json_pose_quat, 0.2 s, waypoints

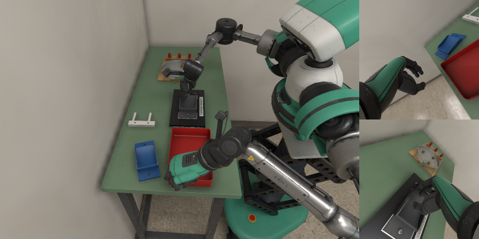R 489 -159 77, 3 6 -100, 17 -98 -5, 22, tips 15 28 124, 24 65 125, 6 65 125, -10 41 66, -22 39 60. L 464 332 168, 0 1 -100, -100 1 0, 21, tips 15 -29 124, 24 -65 125, 6 -64 125, -10 -40 66, -22 -39 60. Base. Camera 448 622 695, 6 -70 -71, -100 -7 -2
{"right": {"position": [0.489, -0.159, 0.077], "rotation": [0.028, -0.996, -0.086, -0.017], "gripper": 0.022, "thumb": [0.015, 0.028, 0.124], "index": [0.024, 0.065, 0.125], "middle": [0.006, 0.065, 0.125], "ring": [-0.010, 0.041, 0.066], "little": [-0.022, 0.039, 0.060]}, "left": {"position": [0.464, 0.332, 0.168], "rotation": [0.002, -0.704, 0.710, 0.003], "gripper": 0.021, "thumb": [0.015, -0.029, 0.124], "index": [0.024, -0.065, 0.125], "middle": [0.006, -0.064, 0.125], "ring": [-0.010, -0.040, 0.066], "little": [-0.022, -0.039, 0.060]}, "base": [0.000, 0.000, 0.000]}

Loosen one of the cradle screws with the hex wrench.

{"right": {"position": [0.490, -0.160, 0.079], "rotation": [0.006, -1.000, -0.012, -0.019], "middle": [0.006, 0.066, 0.126], "ring": [-0.010, 0.041, 0.065], "little": [-0.021, 0.039, 0.059]}, "left": {"position": [0.464, 0.332, 0.169], "rotation": [0.000, -0.707, 0.707, 0.000], "index": [0.024, -0.064, 0.125], "middle": [0.006, -0.065, 0.125]}}
